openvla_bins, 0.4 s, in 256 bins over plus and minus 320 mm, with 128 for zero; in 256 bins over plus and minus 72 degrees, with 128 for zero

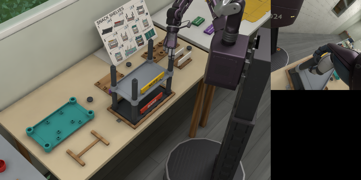R 185 -179 1742, 0 70 71, -21 70 -68, 34, tips 13 16 104, 20 62 106, 5 63 106, -8 34 53, -18 32 48. Base. Camera 1405, 1 -70 -71

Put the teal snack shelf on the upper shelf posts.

128 120 120 128 128 128 108 128 128 128 128 128 128 128 128 128 128 128 128 128 128 128 128 128 128
